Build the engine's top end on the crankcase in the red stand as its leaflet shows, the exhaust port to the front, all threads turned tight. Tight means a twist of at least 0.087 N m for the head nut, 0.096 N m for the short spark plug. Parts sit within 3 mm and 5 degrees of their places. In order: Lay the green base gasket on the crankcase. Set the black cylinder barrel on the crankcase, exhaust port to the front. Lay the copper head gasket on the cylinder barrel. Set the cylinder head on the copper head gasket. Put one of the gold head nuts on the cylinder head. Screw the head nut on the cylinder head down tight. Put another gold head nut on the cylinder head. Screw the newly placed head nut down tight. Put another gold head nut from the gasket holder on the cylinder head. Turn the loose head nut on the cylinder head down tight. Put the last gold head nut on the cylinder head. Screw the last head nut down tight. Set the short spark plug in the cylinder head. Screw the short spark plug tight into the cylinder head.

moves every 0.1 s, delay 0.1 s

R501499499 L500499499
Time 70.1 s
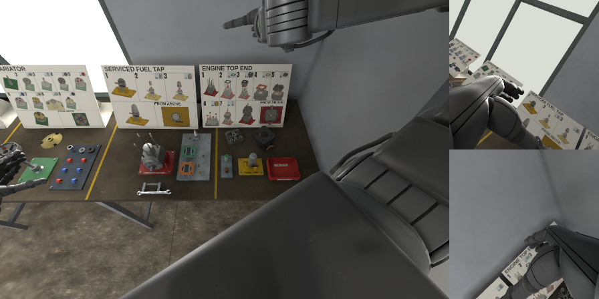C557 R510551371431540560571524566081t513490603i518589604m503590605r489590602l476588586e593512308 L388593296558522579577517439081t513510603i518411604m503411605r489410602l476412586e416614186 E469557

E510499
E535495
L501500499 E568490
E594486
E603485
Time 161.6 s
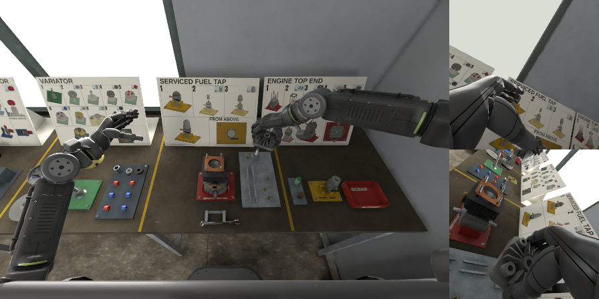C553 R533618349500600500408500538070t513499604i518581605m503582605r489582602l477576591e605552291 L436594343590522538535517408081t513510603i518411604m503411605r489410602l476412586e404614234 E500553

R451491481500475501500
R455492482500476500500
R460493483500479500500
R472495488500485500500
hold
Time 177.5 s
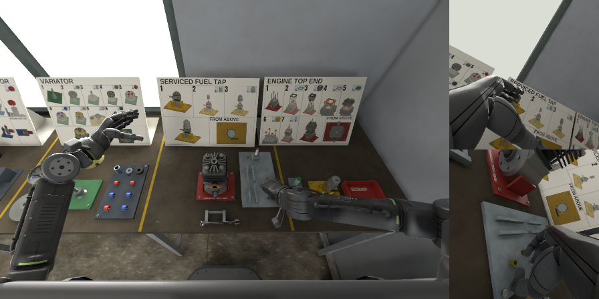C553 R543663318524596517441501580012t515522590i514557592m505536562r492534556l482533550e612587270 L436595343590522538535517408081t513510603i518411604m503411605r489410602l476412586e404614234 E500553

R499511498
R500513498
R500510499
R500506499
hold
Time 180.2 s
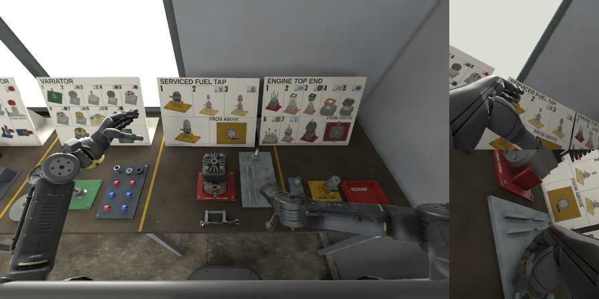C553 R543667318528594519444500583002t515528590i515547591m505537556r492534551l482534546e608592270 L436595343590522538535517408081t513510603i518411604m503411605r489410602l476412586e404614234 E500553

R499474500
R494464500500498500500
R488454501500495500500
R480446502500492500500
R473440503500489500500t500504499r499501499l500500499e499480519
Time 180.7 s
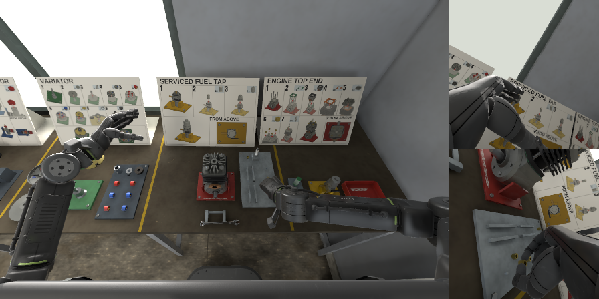C553 R541655318528594520442500582002t515528590i515547591m505537556r492534551l482534546e611588271 L436594343590522538535517408081t513510603i518411604m503411605r489410602l476412586e404614234 E500553

R469437503500487500500i501496498m500501499e496479524
R467436503500486500500t501505498m500501498r500501498l500501498e492478527
R465437503500485500500t501505498i501495498r500501498e489479529
R463439503500484500500t501506497i501494497m500500498e484479531
R456445504500484500500r500501498l500500499e477482536
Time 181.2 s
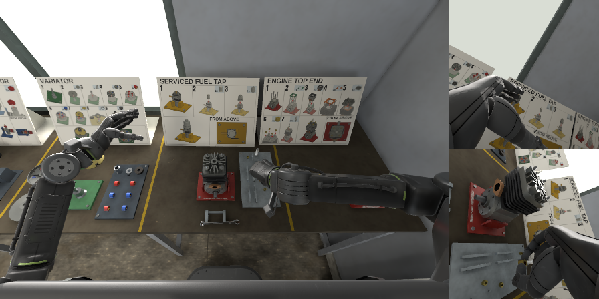C553 R529631320524594524429500571002t515528590i516547591m505538554r492536548l482535544e609580279 L436594343590522538535517408081t513510603i518411604m503411605r489410602l476412586e404614234 E500553

R449454505500484500500t501507497i501493496e467485540
R441467507500484500500t501506498i501494497
R435481508500485500500t500504499i501496499
R432492509500486500500t500503499i501497499m500500501r500499501l500500501
R431499508500487500500t500504498i500496498
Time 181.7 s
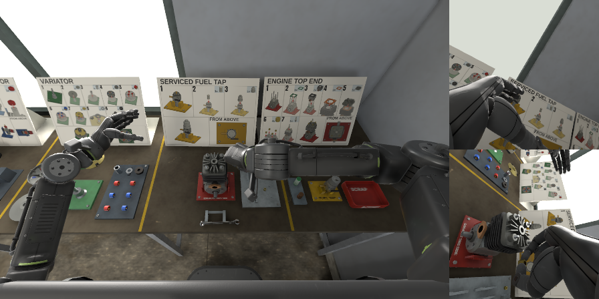C553 R505617323519594529415500553001t515528590i516547592m505537553r492536547l482535543e592576297 L436595343590522538535517408081t513510603i518411604m503411605r489410602l476412586e404614234 E500553

R438502507501488500500t501505498i501495497
R448503506501490501500
R466502504501493501500t501506498i501494497m500500499l501500499e472501511
Rt501507497i501493496r500501499e485499506
R494501500
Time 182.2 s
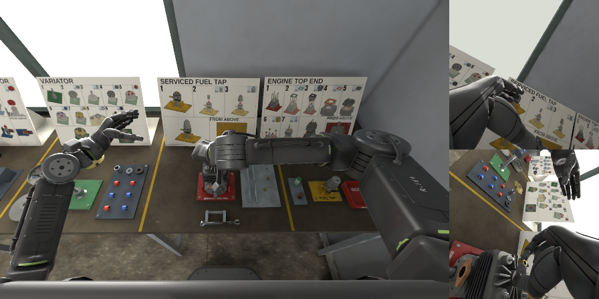C553 R487618325515594531409501543001t515528590i516547592m505537554r492535548l482535543e578578303 L436595343590522538535517408081t513510603i518411604m503411605r489410602l476412586e405614234 E500553

Rt501505498i501495497
Rt500503499i500497498m500500501
Rr500499501l500500501
Rm500500502r500499502l500500502
Rm500500502
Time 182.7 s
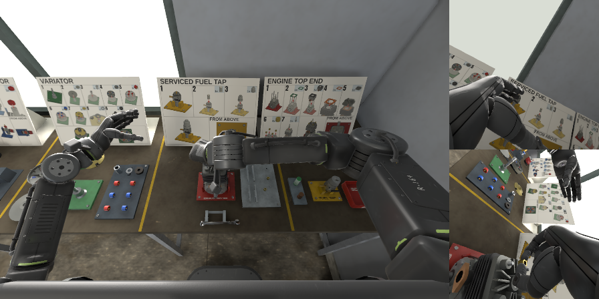C553 R486618326515594532409500542002t515528591i516547592m505537554r492535548l482535544e576577304 L436595343590522538535517408081t513510603i518411604m503411605r489410602l476412586e404614234 E500553

hold
R502500499
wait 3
R501502499
R501505499499499500500
R501507499
R501507499
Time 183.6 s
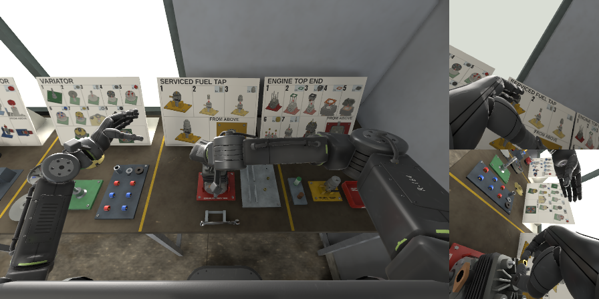C553 R486619326514594531409500542002t515528591i516547592m505537556r492535549l482535545e576578304 L436595343590522538535517408081t513510603i518411604m503411605r489410602l476412586e404614234 E500553

hold
hold
hold
hold
R500501499
R500503499501501501500
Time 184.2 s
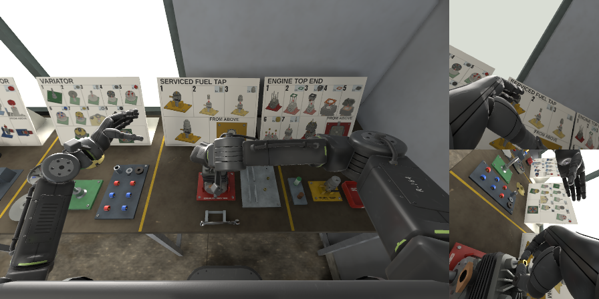C553 R486621326514594531409500541002t515528591i516547592m505537556r492535549l482535545e576579303 L436595343590522538535517408081t513510603i518411604m503411605r489410602l476412586e404614234 E500553

R500505499
R501506499
R501504499
hold
hold
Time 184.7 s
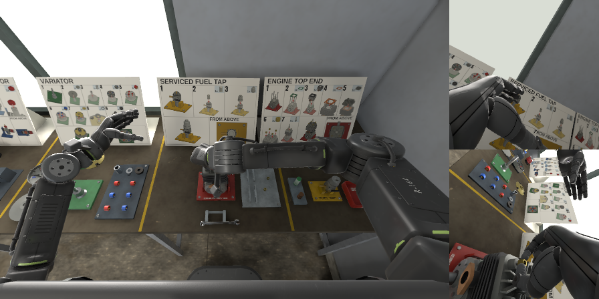C553 R486623326514594531409499542002t515528591i516547591m505537556r492535549l482535545e576580303 L436595343590522538535517408081t513510603i518411604m503411605r489410602l476412586e404614234 E500553

hold
Rt501504498i500496498
Rt501505498
Rt501506498i501495498m500500499r500500499l500500499
Rt501506497i501494497m500500498
Rt501507497r500501498
Ri501493497m500501498l500500499
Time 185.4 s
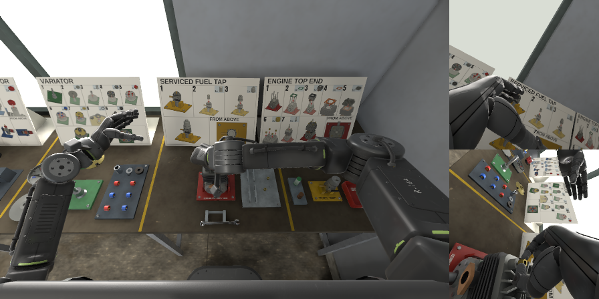C553 R486623326514594531409499542001t515528590i515547591m505537555r492535549l482535544e576580303 L436595343590522538535517408081t513510603i518411604m503411605r489410602l476412586e404614234 E500553

Rt501505498i501495498m500500499
Rt500502499i500498499m500500501r500499500
Rt500499500i500501500r500499501l500500501
Rt500499500i500502500
Rt500498500i500502500
Rt500497500i500503500
Rt500495500i499506500m500499501r500500501l500500501
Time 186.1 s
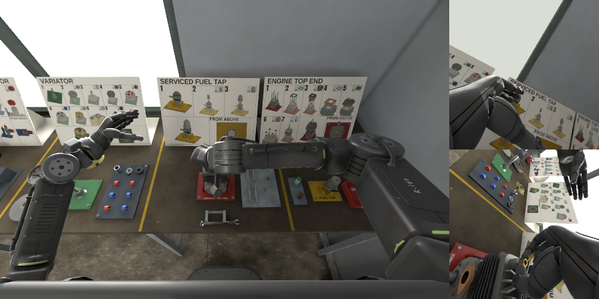C553 R486623326514594531409499542005t515526590i515549591m505538554r492535548l481535544e576580303 L436595343590522538535517408081t513510603i518411604m503411605r489410602l476412586e404614234 E500553

Rt500497500m500499504r500498502l501499503
Rt499500500m500499506r500498503l500500503
Rm500500505r500498503
Rm500500504r500501504l501499503
R501499499496500502500r500501504l501499502
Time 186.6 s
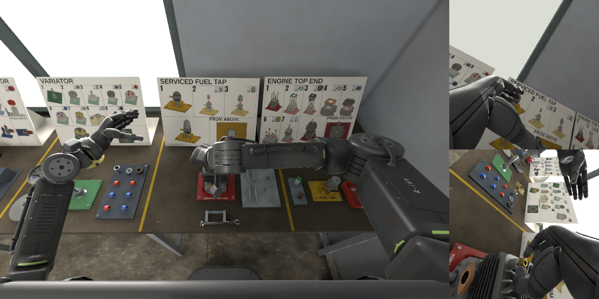C553 R486623326514594531409499542009t514524590i515555592m505536561r492533553l482534548e576580303 L436595343590522538535517408081t513510603i518411604m503411605r489410602l476412586e404614234 E500553

R501499499492500504500l501499502
R502499499487500506500
R503499499485500507500
R503499500483500508500
R503498500483500508500
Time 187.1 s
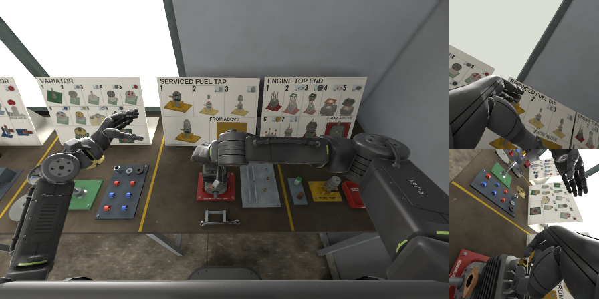C553 R486623325508598517409500542009t514524590i514555592m505536562r492534555l482533550e579580302 L436595343590522538535517408081t513510603i518411604m503411605r489410602l476412586e404614234 E500553

R502499500485500508500
R502499500487500507500
hold
hold
R501499499498500501500
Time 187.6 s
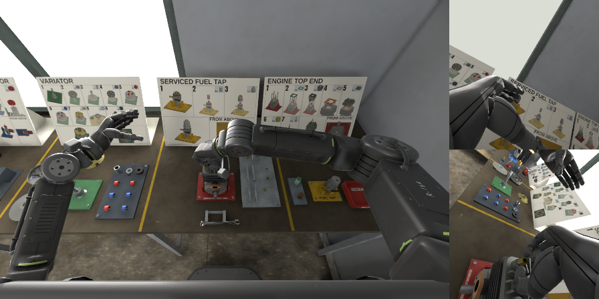C553 R486623325500600501409499542009t514524590i514555592m505536562r492534555l482533550e581580301 L436595343590522538535517408081t513510603i518411604m503411605r489410602l476412586e404614234 E500553

hold
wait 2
Rt500502500i500497500
Rt501505500i501495500
hold
Rt500503500i500495500
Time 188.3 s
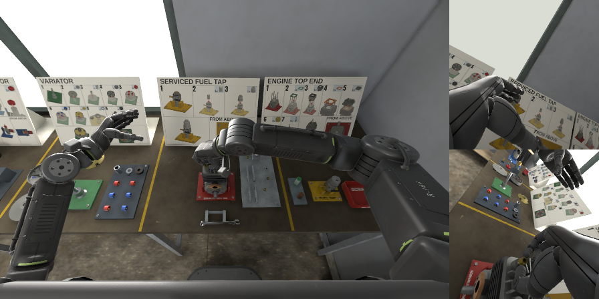C553 R486623325500600500409500542004t515527590i515551592m505536562r492534555l482533550e581580301 L436595343590522538535517408081t513510603i518411604m503411605r489410602l476412586e404614234 E500553

Ri500495500
Rt500501500i500500499
Rt500498500i500499499
Rt501501499i501496498
Rt500504498i501493498m500500498r500500498l500500498
Rt500506497i501492496m500500497
Rr500500497
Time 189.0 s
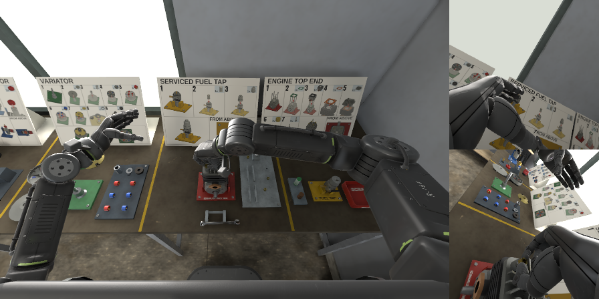C553 R486623325500600500409500542000t515529590i515548592m505536560r492534554l482533548e581580301 L436595343590522538535517408081t513510603i518411604m503411605r489410602l476412586e404614234 E500553

Rt501506497i502492496m500500497l500500498
Rr499500498
Rt501505498m500500497r499500498l501500498
Rr500500498l501501498
hold
Ri500492496m500500498r500500498l500500498
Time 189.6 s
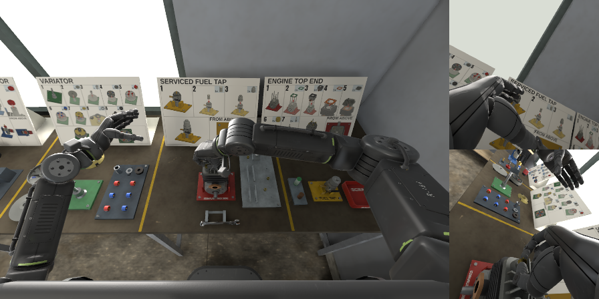C553 R486623325500600500409500542000t515530590i517548592m505536556r492534551l483533546e581580301 L436595343590522538535517408081t513510603i518411604m503411605r489410602l476412586e404614233 E500553

hold
hold
Rm500501498r500501499l500501499
hold
hold
Rt501503498i501497498m500499502r500499501l500499501
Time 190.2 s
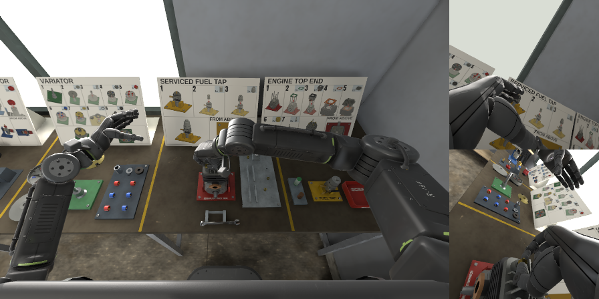C553 R486623325500600500409500542001t515530590i515548592m505537553r492535548l482534543e581580301 L436595343590522538535517408081t513510603i518411604m503411605r489410602l476412586e404614234 E500553

Rt500497500i500504500m500499503r500499502l500499502
Rt499496500i501505500m500499503r500499503
R501499498t496497500i504503500m500500503l501500502
Rt493499500i507500500r500500502
Rt491502500i508497500
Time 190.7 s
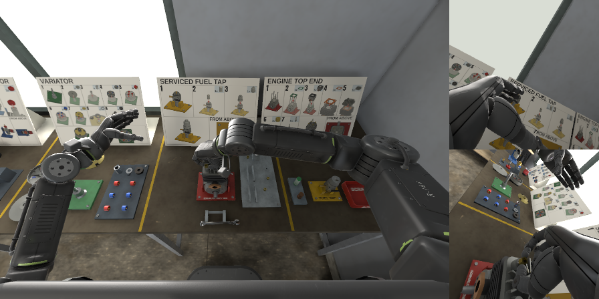C553 R486623325500600500409500542006t513526590i518552592m505536557r492533551l482534546e581580301 L436595343590522538535517408081t513510603i518411604m503411605r489410602l476412586e404614234 E500553

Rt494504500i505496500m500500501r500500502l500500501
Rt499506500i500494499m500500501
Rt505508498i496492497m500500501
Rt507509497i494491496m500500501l500499501
Rt507506498
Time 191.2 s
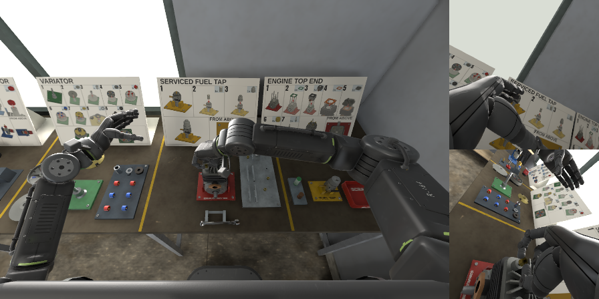C553 R486623325500600500409500542000t508532590i522546591m505536559r492533553l482533547e581580301 L436595343590522538535517408081t513510603i518411604m503411605r489410602l476412586e404614234 E500553

hold
Ri497493496r500500501
Rt506506496m500500501
Rt506507496
Ri498493496
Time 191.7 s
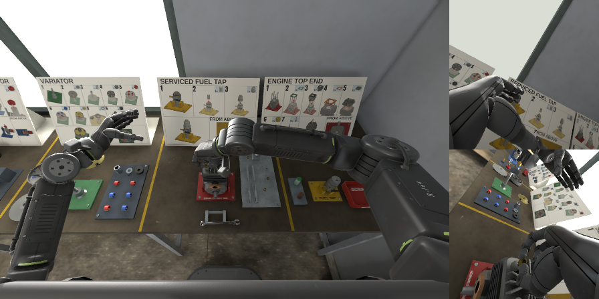C553 R486623325500600500409500542000t512531591i519547593m505536560r492533554l482533548e581580301 L436595343590522538535517408081t513510603i518411604m503411605r489410602l476412586e404614234 E500553

Rt505508496i497492496
Rt505508495
hold
Rt501499499i500501499
Rt501496499i500504499
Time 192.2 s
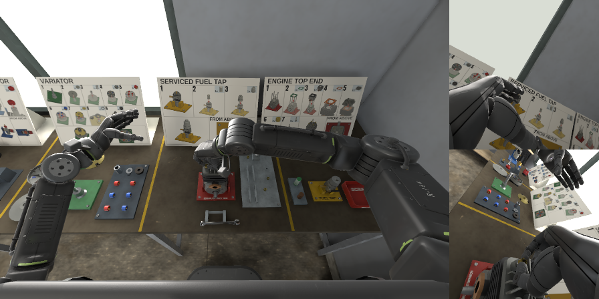C553 R486623325500600500409500542000t515530590i515548593m505536560r492533554l482533548e581580301 L436595343590522538535517408081t513510603i518411604m503411605r489410602l476412586e404614234 E500553

Ri500504499
Rt498497500i502503500
Rt494499500i506500500
Rt490501500i508498500
Rt491503500i507496500
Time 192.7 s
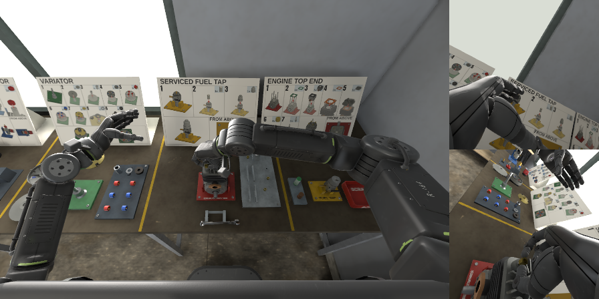C553 R486623325500600500409500542006t512526590i519552592m505536560r492533554l482533548e581580301 L436595343590522538535517408081t513510603i518411604m503411605r489410602l476412586e404614234 E500553

Rt496505500i502495500
Rt503508499i498493498
Rt507509497i495491496
Rt508507498
Ri496494497
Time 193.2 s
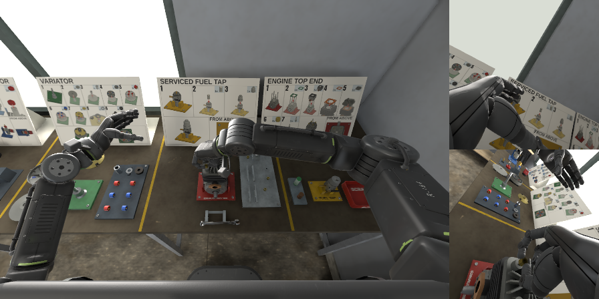C553 R486623325500600500409500542000t508532590i522546592m505536560r492533554l482533548e581580301 L436595343590522538535517408081t513510603i518411604m503411605r489410602l476412586e404614234 E500553

hold
Ri496493496
Rt506506496
Rt507507495i497493495
Ri497493495
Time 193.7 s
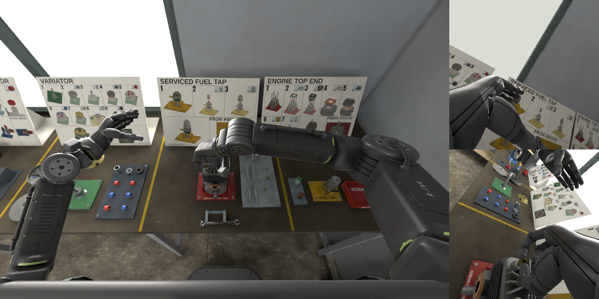C553 R486623325500600500409500542000t511531591i520547593m505536560r492533554l482533548e581580301 L436595343590522538535517408081t513510603i518411604m503411605r489410602l476412586e404614234 E500553

hold
Rt505508496i498492496
Rt502499500i497500500
Rt502496500i498502500
Ri499504499
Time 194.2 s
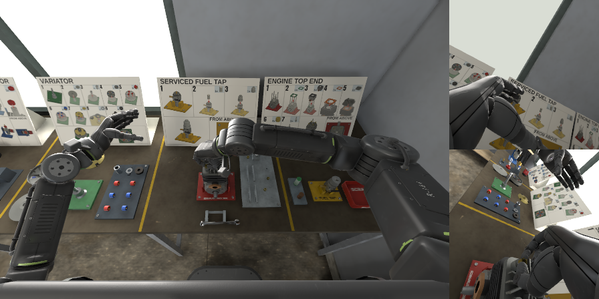C553 R486623325500600500409500542000t515530590i515549593m505536560r492533554l482533548e581580301 L436595343590522538535517408081t513510603i518411604m503411605r489410602l476412586e404614234 E500553

Rt499497499i501503499
Rt495499500i504502500
Rt491500500i507499500
Rt491502500i508497500
Rt495504500i505495500
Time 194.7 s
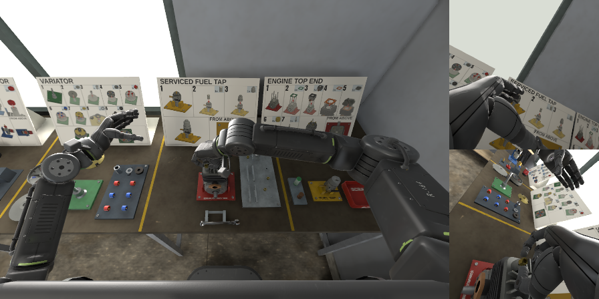C553 R486623325500600500409500542004t508527590i522551592m505536560r492533554l482533548e581580301 L436595343590522538535517408081t513510603i518411604m503411605r489410602l476412586e404614234 E500553

Rt500506499i500494499
Rt505509498i495491497
Rt507509497i495491496
Rt506506499i496493497
Rt507506498
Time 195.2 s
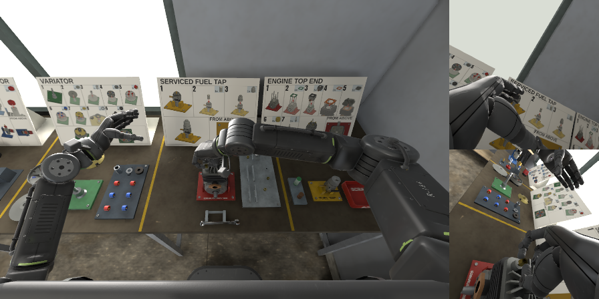C553 R486623325500600500409500542000t508532590i522546592m505536560r492533554l482533548e581580301 L436595343590522538535517408081t513510603i518411604m503411605r489410602l476412586e404614234 E500553

Rt507506497
R501501499t507506496i497493495
Rt507507496i497493495
Ri497493495
Rt505508495
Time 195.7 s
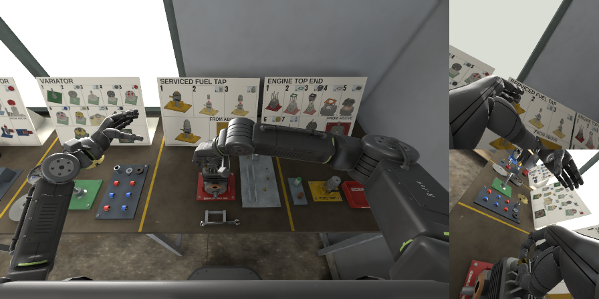C553 R486623325500600500409500542000t513531591i519548593m505536560r492533554l482533548e581580301 L436595343590522538535517408081t513510603i518411604m503411605r489410602l476412586e404614234 E500553

Rt504508495
Rt504508496
Rt502498500i498501500
Rt502496500i498504500
Ri498504499
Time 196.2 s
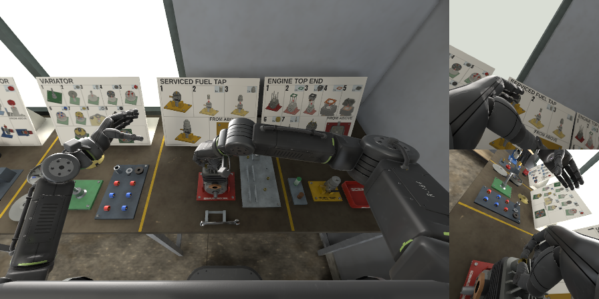C553 R486623325500600500409500542002t516529590i516550593m505536560r492533554l482533548e581580301 L436595343590522538535517408081t513510603i518411604m503411605r489410602l476412586e404614234 E500553

Rt497497499i502503499
Rt492499500i506500500
Rt490502500i508497500
Rt492504500i506496500
Rt498505499i502495499
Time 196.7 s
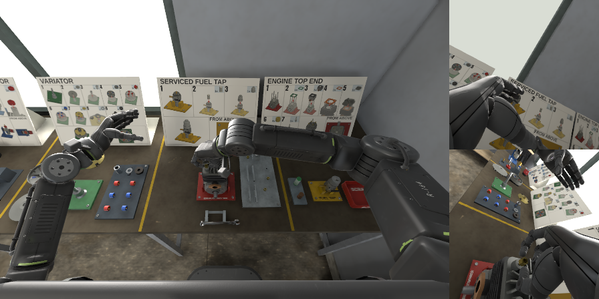C553 R486623325500600500409500542003t506528590i523550592m505536560r492533554l482533548e581580301 L436595343590522538535517408081t513510603i518411604m503411605r489410602l476412586e404614234 E500553

Rt504508499i497492498
Rt507509498i495491497
Rt507506498
hold
Rt506506497i496494496
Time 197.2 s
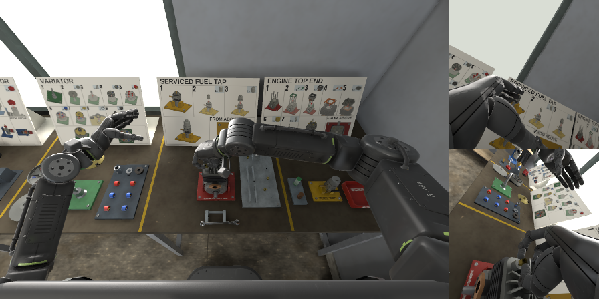C553 R486623325500600500409500542000t509532590i522546592m505536560r492533554l482533548e581580301 L436595343590522538535517408081t513510603i518411604m503411605r489410602l476412586e404614234 E500553

Rt506506497
hold
Rt505507496
Ri498493496
Rt504508495
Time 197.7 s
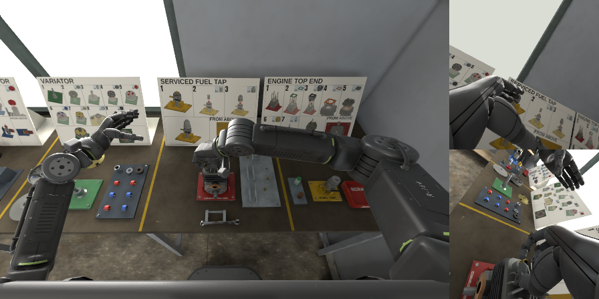C553 R486623325500600500409500542000t515531591i519547593m505536560r492533554l482533548e581580301 L436595343590522538535517408081t513510603i518411604m503411605r489410602l476412586e404614234 E500553

Rt503508495
Rt500499499i497501499
Rt499496499i497504499
Rt499495499i498505499
Rt498497500i501503500
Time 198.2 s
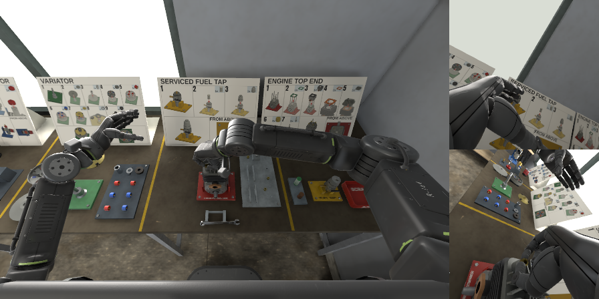C553 R486623325500600500409500542003t516528590i515550592m505536560r492533554l482533548e581580301 L436595343590522538535517408081t513510603i518411604m503411605r489410602l476412586e404614234 E500553

Rt494499500i505501500
Rt491501500i508498500
Rt491503500i508497500
Rt495504500i503495499
Rt501507499i498493498
